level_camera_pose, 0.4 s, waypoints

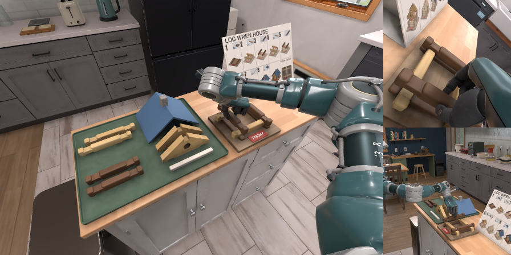R 155 455 496, 7 100 4, 87 -8 48, 8, tips 16 31 124, 16 62 125, 7 45 63, -10 43 56, -22 42 51. Base. Head -18 46. Camera 1451, 0 73 69, 100 0 0
R539614374507600504587492548008t500500500i500500500m500500500r500500500l500500500 B500500500 E500500

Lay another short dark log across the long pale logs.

R539618374508600504587491549000t502514496i502486496r500499500l501499501
